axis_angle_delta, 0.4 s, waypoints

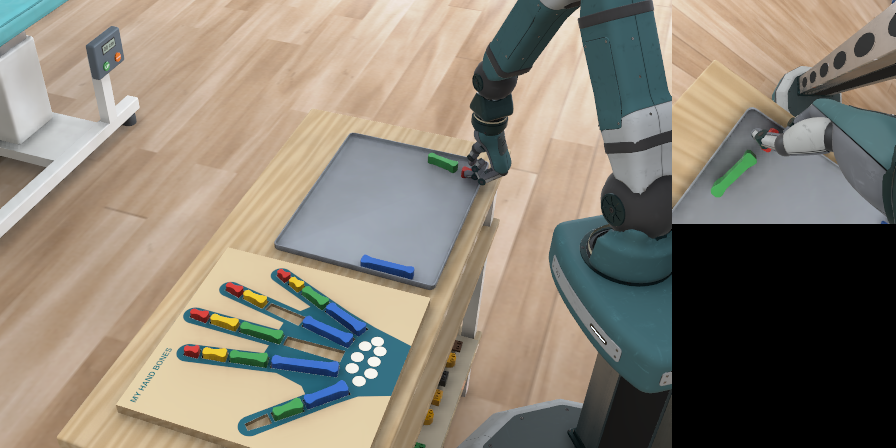R 143 -410 20, 44 -41 -80, -58 55 -60, 0, tips 55 40 118, 20 45 119, 5 41 64. Base. Camera 727 819 1001, -19 -75 -64, -97 25 0

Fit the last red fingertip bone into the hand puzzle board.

position: 0.0 0.0 -0.2; rotation: -0.41 -0.09 0.91 0.2; thumb: -0.3 0.2 0.0; index: 0.0 -0.1 -0.1; middle: 0.0 -0.1 0.0
base: 0.0 0.0 0.0
